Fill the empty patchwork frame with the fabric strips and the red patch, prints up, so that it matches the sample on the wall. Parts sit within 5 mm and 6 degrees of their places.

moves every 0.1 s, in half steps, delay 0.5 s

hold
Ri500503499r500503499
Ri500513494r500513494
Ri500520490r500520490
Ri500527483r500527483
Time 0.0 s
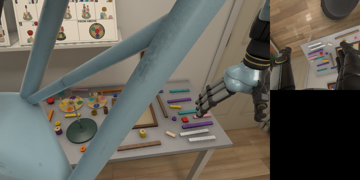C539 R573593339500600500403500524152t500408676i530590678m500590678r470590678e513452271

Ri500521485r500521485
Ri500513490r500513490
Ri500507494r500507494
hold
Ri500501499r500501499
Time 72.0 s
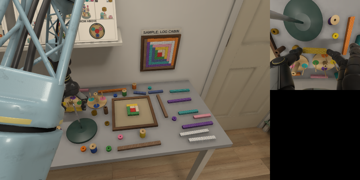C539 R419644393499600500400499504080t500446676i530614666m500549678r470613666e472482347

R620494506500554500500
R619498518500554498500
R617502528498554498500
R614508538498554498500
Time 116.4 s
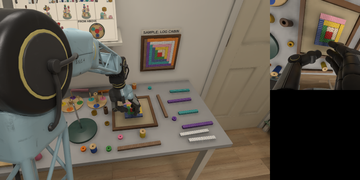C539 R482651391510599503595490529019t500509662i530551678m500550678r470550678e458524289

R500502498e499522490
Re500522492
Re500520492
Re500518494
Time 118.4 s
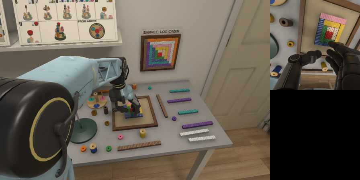C539 R480651392511599504594488532019t500509662i530551678m500550678r470550678e457540282

R397494561513452485500
R399494561513452487500
R402496563513452489500
R404496567514450493500
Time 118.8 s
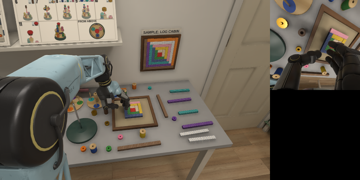C539 R464650400520598509583479552019t500509662i530551678m500550678r470550678e453540285

R406498569516448495500
R412504573516446497500
R418512580512444501500
R429522584508444502500
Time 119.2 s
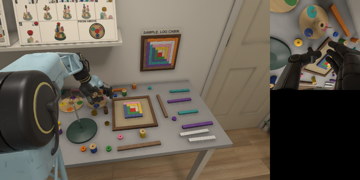C539 R442648414524594524556466575019t500509662i530551678m500550678r470550678e448542290

R450534579500452504500
R470544569494462506500
R490548546490476505500
R501544522490488503500
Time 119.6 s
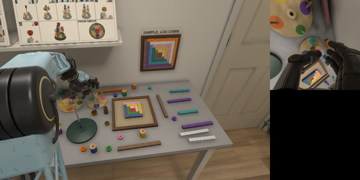C539 R420650432511590542517457589019t500509662i530551678m500550678r470550678e446545298

R504526506496494502500
hold
hold
hold
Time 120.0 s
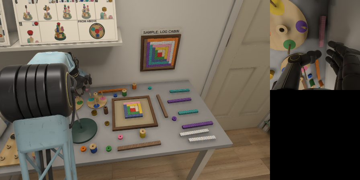C539 R414658444500592538497462592019t500509662i530551678m500550678r470550678e449553314

hold
hold
R488504501
R474508501498502500500
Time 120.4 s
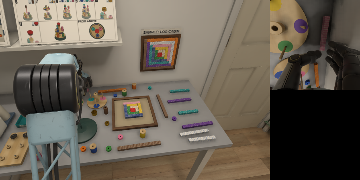C539 R415661445498593537495463593019t500509662i530551678m500550678r470550678e450554317

R468512502
R472510502
R484508501
hold
hold
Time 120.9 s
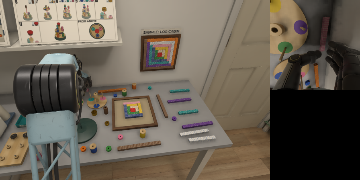C539 R412662445498593536496464593019t500509662i530551678m500550678r470550678e448555318

hold
hold
R500504500
R500508500
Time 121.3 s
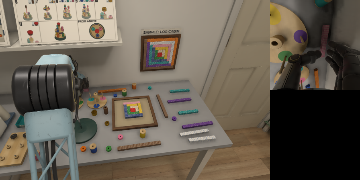C539 R408664445499593536496464593019t500509662i530551678m500550678r470550678e446556319

R500512500
R500512500
R500508500
hold
R500500500i500499499
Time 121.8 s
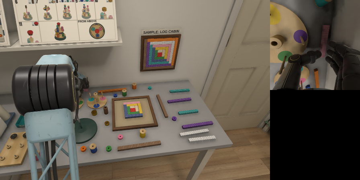C539 R408665445498593536496464593019t500509662i530551678m500550678r470550678e446556319

hold
Ri500499499r500500501
Rm500501500
hold
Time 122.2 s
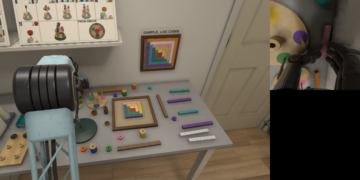C539 R408666445498593536496464593019t500509662i530551678m500550678r470551678e446556320

Ri500500501r500499500
R506500498r500499499
R514500497i500500501m500499500r500498498
R518500495
R518500495
R518500493r500501501
R516500493i500499500
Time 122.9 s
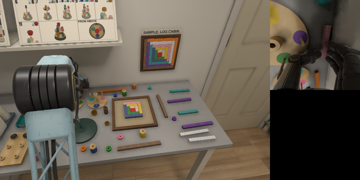C539 R408666445498593536496464593019t500509662i530551678m500551678r470551678e446556320

Rr500501501
Ri500498499
hold
Ri500498499
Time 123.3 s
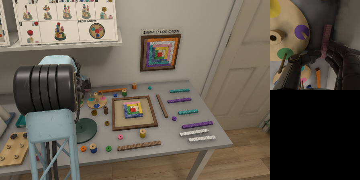C539 R413666444498593536496464593019t500509662i530551678m500551678r470550677e448555318

Ri500500499
Ri500501500
Rt500499502i500502501
R500502504502504500500i500501501
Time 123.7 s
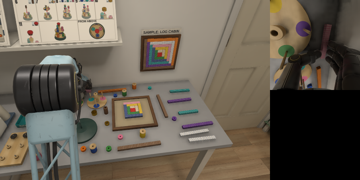C539 R413666443498593536496464593019t500509662i530549678m500550678r470550678e449555318

R500506506502508502500
R500510504
R502508502500504500500
R500506500
R498504500
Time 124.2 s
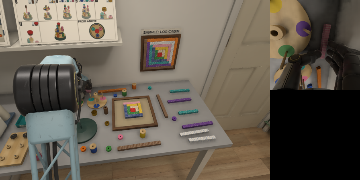C539 R413666444499593536497464593019t500508663i530551678m500550678r470550678e448555318

hold
Rt500499502
hold
hold
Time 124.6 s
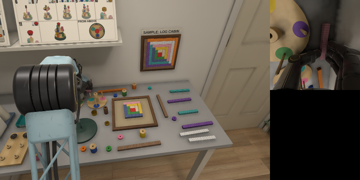C539 R413668444499593537500463593020t500507664i530550678m500550678r470550678e447556319

Rt500501500i500494500m500494500r500494500
hold
Rt500500499i500494500m500494500r500494500
Rt500499500i500495500m500495500r500495500
Rt500498500i500495500m500495500r500495500
Rt500498501i500494500m500494500r500494500
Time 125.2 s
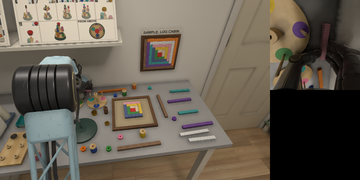C539 R413668444500593537500463593018t500508664i530549678m500549678r470549678e447556319

hold
Rt500499502
Rt500501501
Rt500502501
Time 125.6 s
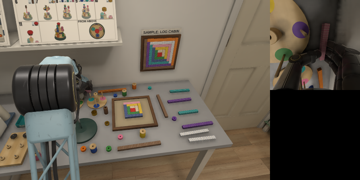C539 R413668444500593537500463593012t500508664i530543678m500543678r470543678e447556319

Rt500503500
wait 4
R500500500
hold
hold
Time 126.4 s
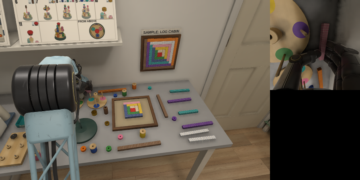C539 R413668444500593537500463593010t500508665i530542679m500542679r470542679e447555319

R502500500
hold
R500496500
R500482502502500500500
R502464504504500500500
R512440495512506503500
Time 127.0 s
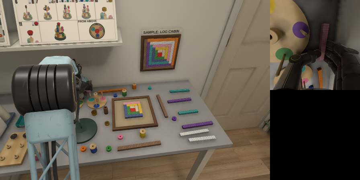C539 R413668444500593537500463593011t500508665i530542679m500542679r470542679e447555319

R527424483518516505500
R546424460520530503500
R565444443514540501500
R582466436504544500500
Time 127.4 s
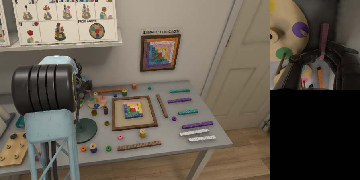C539 R413665445499593537500463593011t500507666i530542679m500542679r470542679e447555317

R595484441494548502500
R603498445488550501500
R607502448486552501500
R609506452486554503500
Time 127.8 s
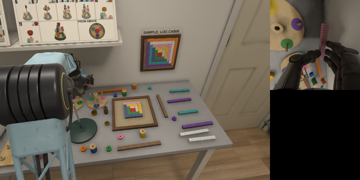C539 R421651439504588548516452586011t500507666i530542679m500542679r470542679e447546300

R609510454488556503500
R611512452490558503500
R609514450492560504500
R607516450494560502500
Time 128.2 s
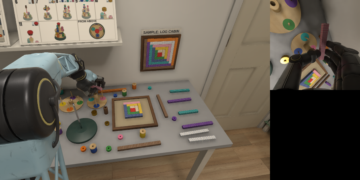C539 R441647426519589541546455577011t500507666i530542679m500542679r470542679e448543292

R603520449494558500500
R595524451496552500500
R582530458498542498500
R554534473498528498500
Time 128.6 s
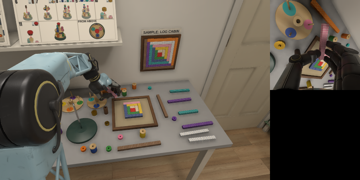C539 R468649414530593522578463550011t500507666i530542679m500542679r470542679e450542291

R525536487498514498500
R508524496
hold
R500500500500500500500
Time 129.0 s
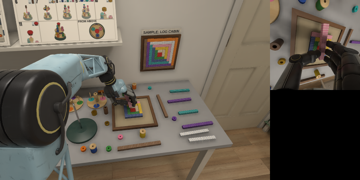C539 R486654405534594509591465521011t500507666i530542679m500542679r470542679e452543293

hold
hold
R500506498500500502500
R500510498498500504500
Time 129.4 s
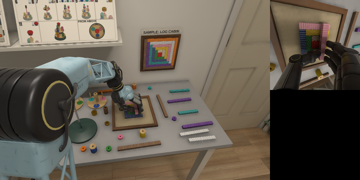C539 R491659402536593505592464513011t500507666i530542679m500542679r470542679e453544295

R500512498
R500510500500500502500
R500506500
hold
hold
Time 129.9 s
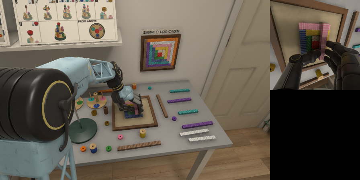C539 R491660402535594505593465513011t500507666i530542679m500542679r470542679e453544296

hold
Rt500499498i500507501m500507500r500507501
Rt500498498
Rt500497498i500507500m500507500r500507500
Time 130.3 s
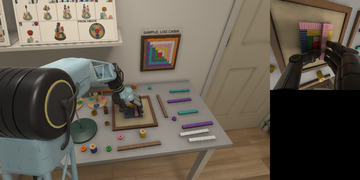C539 R491662402534594504593466513011t500507666i530542679m500542679r470542679e453544296

Rt500499500m500506500
Rt500501500i500503499m500503500r500503499
Rt500502500i500501499r500501499
hold
Rm500500499
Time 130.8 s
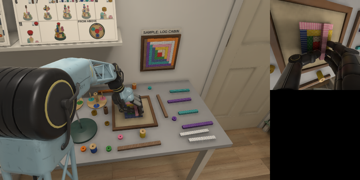C539 R491662402534594504593466513019t500506664i530548679m500548679r470548679e453544296

hold
hold
R500490500500498500500t500501499
R500480500
R500464498
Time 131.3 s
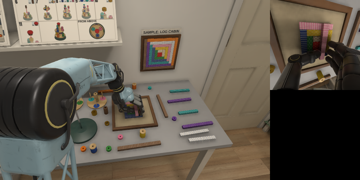C539 R491662402534594504593466513020t500507664i530550678m500551678r470550678e453544296

R500456500t500501499
R500452500
R500460500
R500476500
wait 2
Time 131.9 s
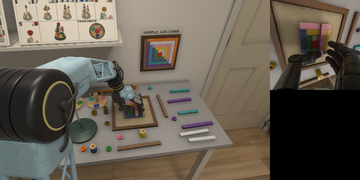C539 R491657401534594505593466514020t500508663i530550678m500551678r470550678e453543293

hold
R507496510499500510500t500481507i500531500m500498500r500531500
R517494521497500520500t500450507i500574479m500495499r500574479
R526500531496500532500t500455499m500491494
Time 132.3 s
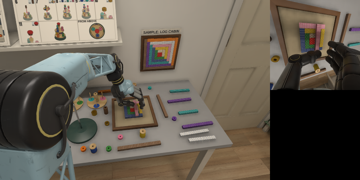C539 R491649402533594505593466513019t500508663i530550678m500551678r470550678e453542291

R528510536496500536500t500473489m500489488
R525522527496500528500t500493489m500490485
R513530517497500518500t500501494i500503497m500491489r500503497
R504520506m500491494
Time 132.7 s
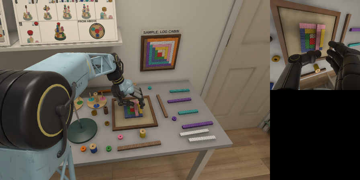C539 R492649404527596504595473514035t500491668i530586678m500549677r470586678e455543294

Rt500501499m500490498
Rt500501500m500490499
Rt500504502m500495500
Rt500507501m500495500
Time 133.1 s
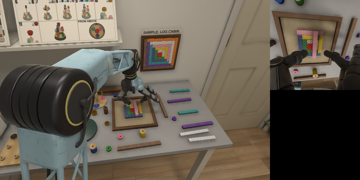C539 R496652409509600501599491514046t500466659i530624658m500536663r470624658e461547303

Rt500505500
Rt500504500
Rt500503500
Rt500501500
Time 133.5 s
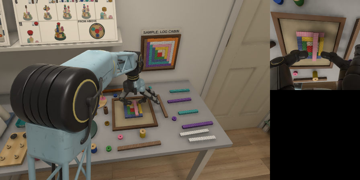C539 R497654410506600501599493514031t500469657i530624657m500524660r470625657e462547304

Rt500501499i500498502m500496499r500498502
Rt500501500i500501500m500500501r500501500
Rt500501500m500501500
Rt500502500
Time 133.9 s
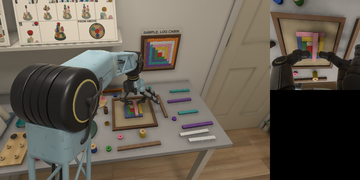C539 R497654410506600501599493514022t500475658i530624657m500521660r470625657e462547304

R502504500t500502500m500499500
R504514502500502502500t500501500i500499501m500498500r500501499
R504524502m500500501
R502528500t500501500m500499500
R500526500t500503499i500498502m500495498r500499500
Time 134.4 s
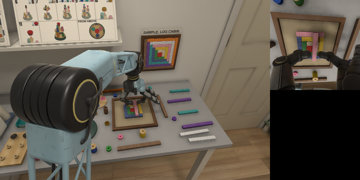C539 R497654410507600501599493514021t500476658i530625656m500520660r470624657e462547304

R500518500t500502500i500500499m500499500r500502498
R500510500r500504496
Ri500502498r500505496
Rr500505496
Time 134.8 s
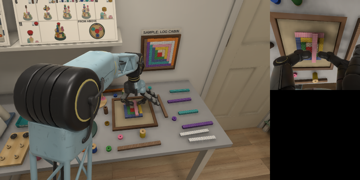C539 R497658410506600501599494513019t500477658i530625657m500519660r470623658e462548305

Rm500501500r500503497
Rr500500499
Rt500503500i500502498m500497500
Rt500505500m500495500
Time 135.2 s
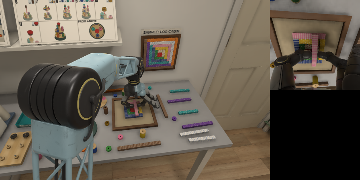C539 R497661410506600501599494513016t500479658i530621660m500518660r470622659e462549306

Rt500505500m500495500
Rt500504500m500495500
Rt500500499m500497498
Rt500502497i500500499m500494496r500503498
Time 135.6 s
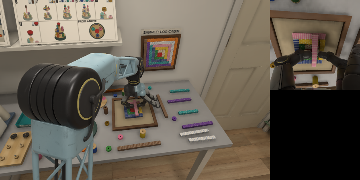C539 R497661410506600501599494513016t500479658i530623659m500519660r470622660e462549306

Rt500505496i500496503m500490494r500498501
Ri500493506r500494504
Rt500506497i500494505m500490495r500492506
Ri500495503r500492505
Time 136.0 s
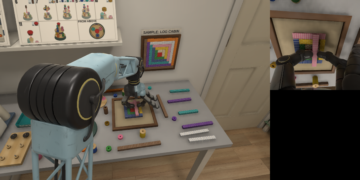C539 R497661410506600501599494513010t500482659i530622660m500515661r470619662e462549306

Ri500496503r500492505
Ri500498501r500492505
Rr500492505
R502496500t500505497m500492496r500492505
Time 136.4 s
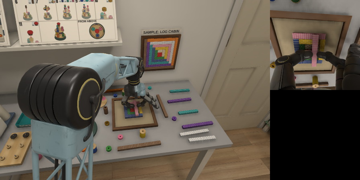C539 R497661410506600501599494513010t500482658i530614666m500515660r470616664e462549306

R506480500t500504498i500496502m500494497r500492504
R518468501t500503498i500495503m500495498r500495502
R542474506i500496502m500496498r500498500
R557492511i500499500r500504498
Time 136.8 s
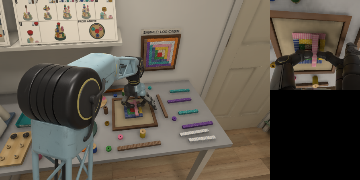C539 R497661410506600501599494513010t500482658i530607671m500515660r470606671e462549306

R548512509t500502499i500501499m500497499r500507496
R528520504i500504498r500509496
R512516501500498500500i500505497r500508496
R504506500i500505497r500507496
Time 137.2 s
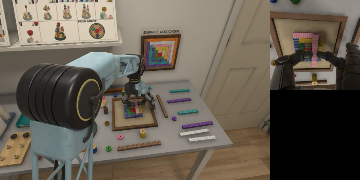C539 R502656410506600501599494513010t500481658i530604672m500515660r470597675e464549306

R500500500502500500500i500505497r500505497
Ri500504497r500504497
Ri500503497r500503498
Ri500503498r500503498
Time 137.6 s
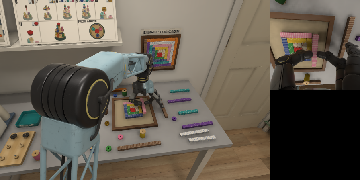C539 R509659412505600500599495514010t500482658i530607671m500515661r470607670e466551309

R500504500500500498500i500503498
R500510500
R498516500r500501499
R498516500i500501499
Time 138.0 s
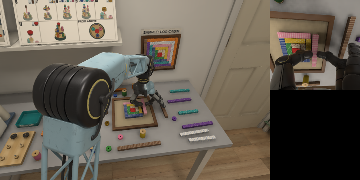C539 R509659412505600501599495514010t500482658i530611667m500515661r470612667e467550309

R496510500
R494506498
hold
R498502500
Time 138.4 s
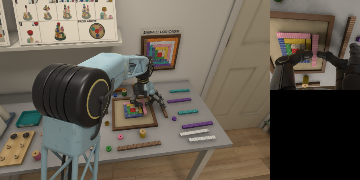C539 R509661412506600501599494514010t500482658i530614665m500515661r470614666e466551309

R498500500
hold
hold
hold
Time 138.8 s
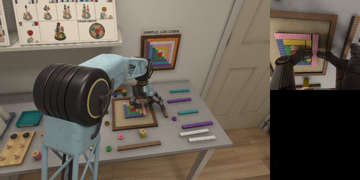C539 R508663412506600501599494514010t500482658i530615665m500515661r470615665e466551310

Rt500501499m500498499
R500502500t500501500m500499500
Rt500499500m500501500
R502496500
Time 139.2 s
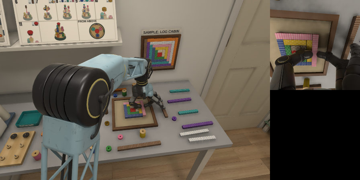C539 R508663412506600501599494514010t500482658i530615665m500515661r470615665e466551310

R508476498498496500500t500498500m500502500
R518460497498488500500t500497500i500505497m500504500r500505496
R544452496498470500500t500498500i500507495r500507494
R570454496500452500500t500499500i500506495r500507494
R586468495500440500500i500504497r500505496
R593480493500436500500i500504496
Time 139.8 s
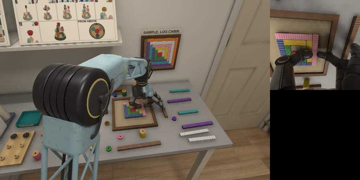C539 R508662411506600501599494514011t500481658i530615665m500515661r470615665e466551309

R597490493500436500500i500503497r500502499
R597492493500434500500i500502498
R595496493500434500500
R595502493500436500500
